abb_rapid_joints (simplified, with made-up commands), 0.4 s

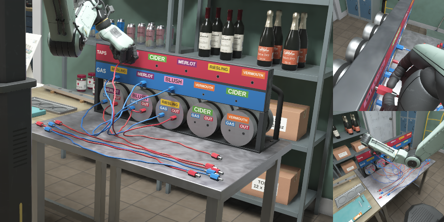R joints -28 27 86 -38 -106 115, 670 165 241, 40 12 -91, -1 -99 -13, 2, tips 21 41 129, 24 69 132, 8 54 76, -13 52 67. Torso joints 809. Base. Camera -860 -985 558, 82 51 -25, 54 -84 7
MoveAbsJ [-28.4,27.1,85.8,-38.0,-106.1,115.2], v10, fine, tool0;
g_MoveTo 1.8;
Set_thumb [20.8,40.6,129.2];
Set_index [24.1,69.1,131.5];
Set_middle [8.3,53.9,75.7];
Set_ring [-13.4,51.6,67.0];
Set_torso [809.1];
Set_base [0.0,0.0,0.0];

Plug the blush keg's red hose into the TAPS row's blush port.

MoveAbsJ [-28.7,26.7,86.4,-38.2,-105.9,115.4], v10, fine, tool0;
g_MoveTo 3.1;
Set_thumb [21.0,39.5,129.3];
Set_index [24.2,70.1,131.5];
Set_middle [8.3,54.0,75.6];
Set_ring [-13.5,51.6,66.9];
